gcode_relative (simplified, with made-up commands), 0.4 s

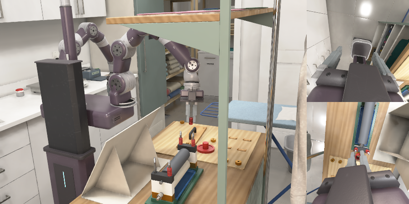R 5 -562 252, -29 -7 -95, -40 91 5, 16. L 444 134 178, 0 0 -100, 0 -100 0, 94. Base. Camera -1117 -1024 693, 83 47 -28, 48 -88 -5

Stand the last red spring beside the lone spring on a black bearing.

T1 G91 G1 X-114.4 Y13.7 Z19.2 A-2.1 B1.1 C-21.3 S0.0
